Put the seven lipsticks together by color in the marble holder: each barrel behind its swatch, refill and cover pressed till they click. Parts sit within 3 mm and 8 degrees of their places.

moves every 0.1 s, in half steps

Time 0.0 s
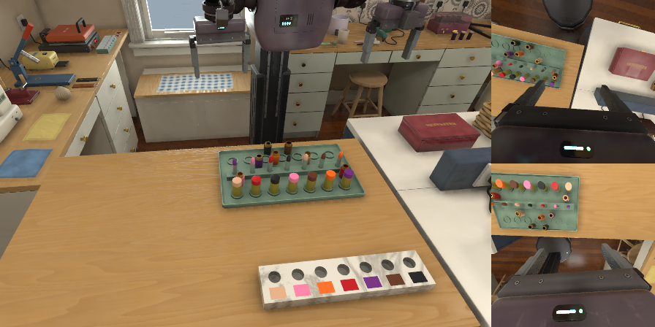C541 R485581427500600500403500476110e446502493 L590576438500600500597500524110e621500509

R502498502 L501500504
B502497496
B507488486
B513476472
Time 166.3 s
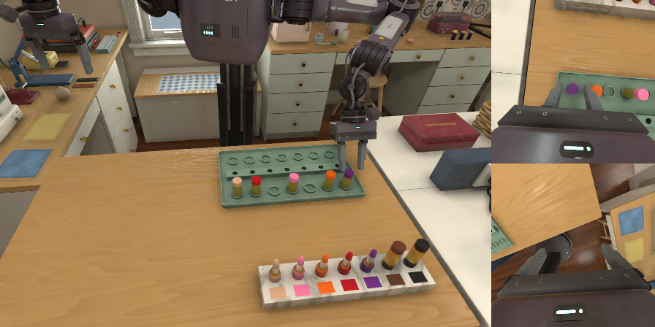C541 R388581429500600500402500518110e379502504 L573638399506588452401500488041e614562490

L500544502
L499538504
L500520502
hold
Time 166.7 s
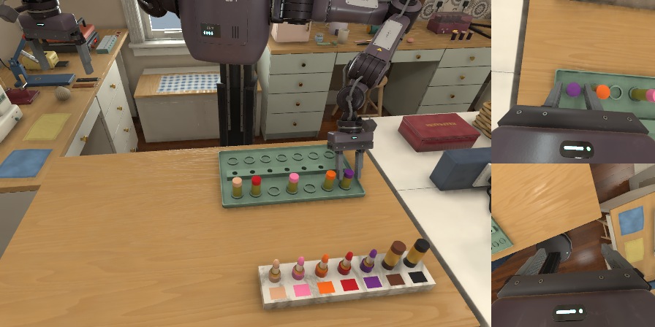C541 R388581429500600500402500518110e379502504 L573644398506588452401500488041e614561488

L499500504
L499498504500500500460
L499498504500500500460
L500498502500500500460
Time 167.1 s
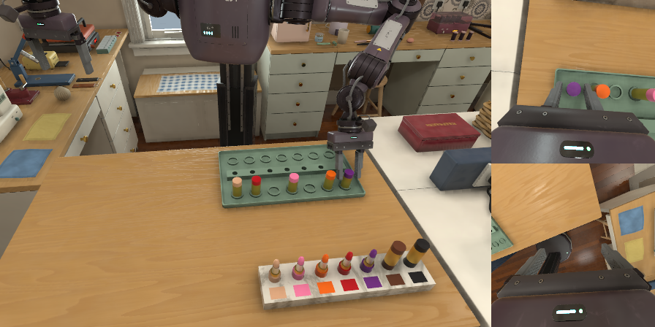C541 R388581429500600500402500518110e379502504 L573644399506588452401500488041e614561489

hold
hold
L500498502500500500471
hold
hold
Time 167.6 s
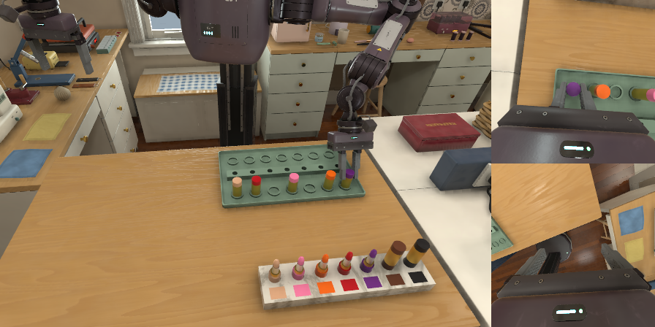C541 R388581429500600500402500518110e379502504 L573645399506588453401500488024e614561488

L498494502
L498478498
L496460487
L494454458
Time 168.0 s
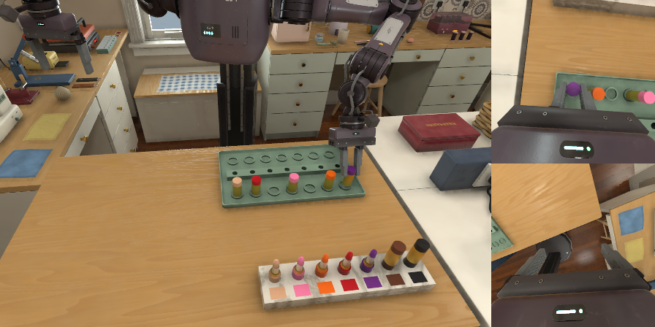C541 R388581429500600500402500518110e379502504 L572639396506588452401500488024e614561488

L492456427
L489458410
L488462406
L487464408
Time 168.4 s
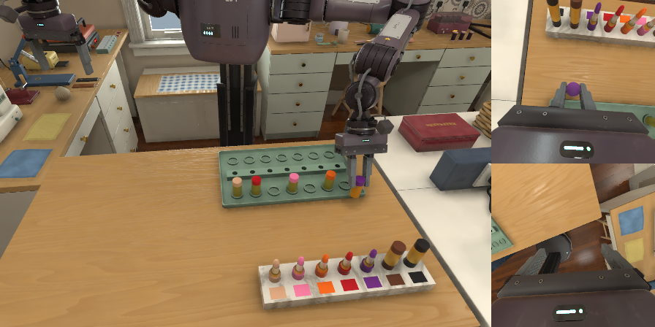C541 R388582428500600500402500518110e379502504 L570631376506588453401500488024e610555470

L489464410e462466423
L489464408e456466424
L490462406e450470425
L487466408
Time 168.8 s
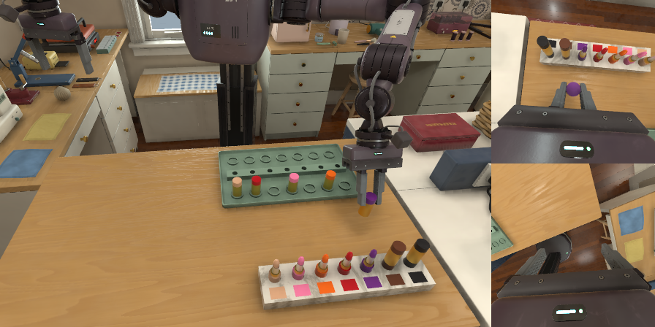C541 R388581429500600500402500518110e379502505 L568623355506588453401500488024e600548454

L488466406
L489470410
L490474416
L492488437
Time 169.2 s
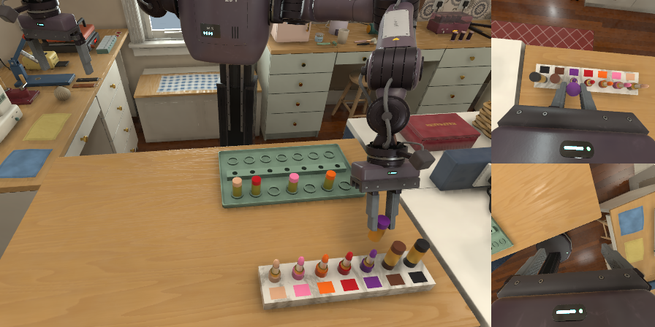C541 R388581429500600500402500518110e379502505 L565618335506588453401500488024e586545439

L496500460
L499504484
L502504498
L503502505
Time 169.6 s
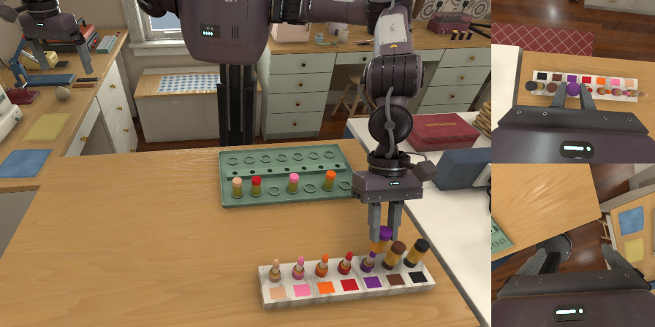C541 R388581429500600500402500518110e379502505 L565619331506588453401500488024e581546435

L501500504
hold
hold
hold
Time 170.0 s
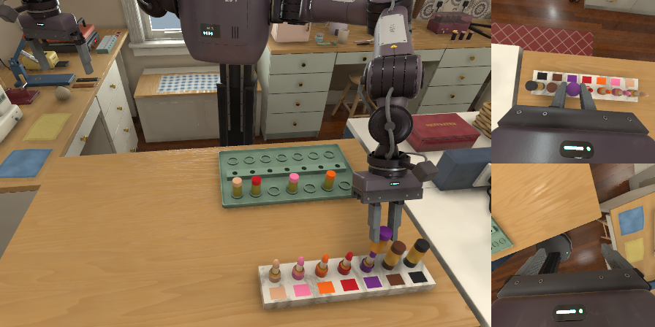C541 R388581429500600500402500518110e379502505 L565619331506588453401500488024e581546435

L500514508488500498500
L500528512478500498500
L500538512
L500538508
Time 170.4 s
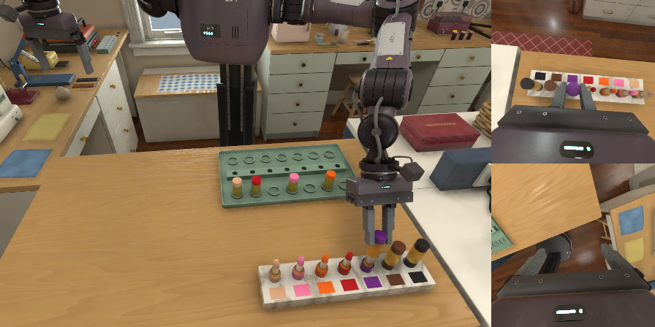C541 R388581429500600500402500518110e379502505 L565626333507583444401500488024e587549439

L499534504498500500500
L497528504
L497518504
L499512504e490502490
